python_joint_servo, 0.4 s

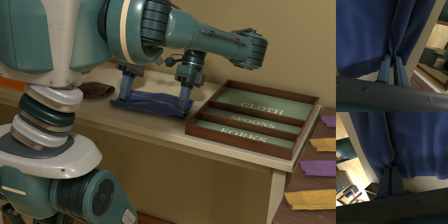R joints 63 35 -83 82 93 -98 -40, 387 -186 23, -53 3 -85, 85 -5 -53, 4. L joints 70 5 -96 61 102 -94 -38, 398 14 21, -54 4 -84, -84 5 54, 9. Torso joints 377. Base. Camera -886 -650 719, 82 33 -46, 38 -93 1
right.servo_j([1.091, 0.619, -1.456, 1.426, 1.628, -1.717, -0.699])
right.gripper.move(0.004)
left.servo_j([1.229, 0.096, -1.683, 1.058, 1.788, -1.634, -0.671])
left.gripper.move(0.009)
torso.move(0.377)
base.move(0.000, 0.000, 0.000)

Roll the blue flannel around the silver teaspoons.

right.servo_j([1.097, 0.613, -1.453, 1.413, 1.631, -1.725, -0.705])
right.gripper.move(0.013)
left.servo_j([1.235, 0.089, -1.680, 1.043, 1.788, -1.642, -0.676])
left.gripper.move(0.010)
